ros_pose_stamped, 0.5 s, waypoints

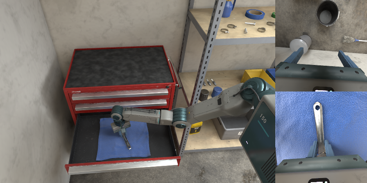R 649 -454 683, -11 2 -99, 94 33 -10, 22. L 724 240 870, 0 0 -100, 0 100 0, 110. Camera 615 338 1779, -6 -74 -68, -100 8 0
right_pose: {position: {x: 0.6489, y: -0.4536, z: 0.6835}, orientation: {x: -0.580, y: -0.813, z: 0.027, w: 0.051}}
right_gripper: {position: 0.0218}
left_pose: {position: {x: 0.7242, y: 0.2396, z: 0.8705}, orientation: {x: 0.000, y: -1.000, z: 0.000, w: 0.001}}
left_gripper: {position: 0.1100}

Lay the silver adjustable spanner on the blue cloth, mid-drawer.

right_pose: {position: {x: 0.6487, y: -0.4535, z: 0.7007}, orientation: {x: -0.580, y: -0.812, z: 0.027, w: 0.051}}
right_gripper: {position: 0.0376}
left_pose: {position: {x: 0.7242, y: 0.2396, z: 0.8706}, orientation: {x: 0.000, y: -1.000, z: 0.000, w: 0.000}}
